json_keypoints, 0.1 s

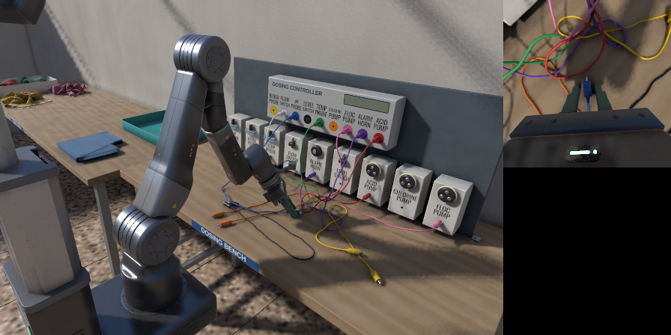R 532 -79 16, 39 -41 -82, -73 -69 0, 29. Base. Camera -241 -637 615, 65 63 -43, 70 -71 1
{"arm": {"points": [484.6, -29.1, 114.0, 549.9, -61.8, 15.6, 514.0, -95.9, 15.5]}, "base": [0.0, 0.0, 0.000]}

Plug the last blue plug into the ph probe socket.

{"arm": {"points": [484.8, -29.4, 113.6, 539.9, -71.6, 15.1, 525.1, -85.9, 15.1]}}
